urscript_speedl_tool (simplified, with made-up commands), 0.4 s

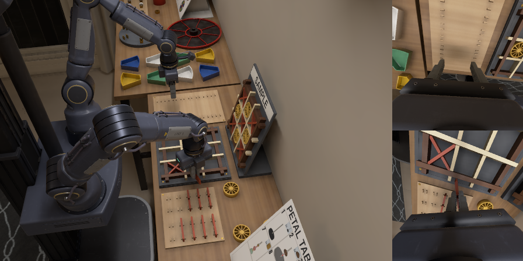R -35 1006 777, -1 100 0, 87 0 50, 5. L -127 961 1172, 0 100 0, 18 0 -98, 64. Base. Camera 1073, -2 72 70, 100 3 0

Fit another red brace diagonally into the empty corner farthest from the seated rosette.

right: speedl(in_tool([0.065, 0.146, -0.002, 0.01, -0.01, -0.65]), a=5)
right: rq_move(255)
left: speedl(in_tool([0.000, 0.000, 0.000, 0.00, 0.00, 0.00]), a=5)
left: rq_move(107)
set_base([0.000, 0.000, 0.000])
